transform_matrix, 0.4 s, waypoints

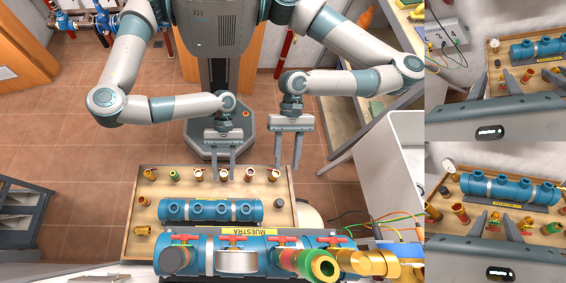R 620 46 64, 76 3 -65, 3 -100 0, 46. L 597 248 128, 74 2 -67, 3 -100 0, 46. Base. Camera 835 49 796, -43 -6 -90, -5 100 -4
right matrix: 0.652 0.034 0.758 0.620 0.022 -0.999 0.025 0.046 0.758 0.000 -0.652 0.064; gripper: 0.046
left matrix: 0.668 0.034 0.743 0.597 0.026 -0.999 0.023 0.248 0.744 0.004 -0.668 0.128; gripper: 0.046
base: 0.000 0.000 0.000

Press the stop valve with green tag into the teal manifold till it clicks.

right matrix: 0.652 0.034 0.757 0.620 0.022 -0.999 0.025 0.046 0.758 0.001 -0.652 0.063; gripper: 0.006
left matrix: 0.668 0.034 0.744 0.597 0.026 -0.999 0.022 0.248 0.744 0.004 -0.668 0.128
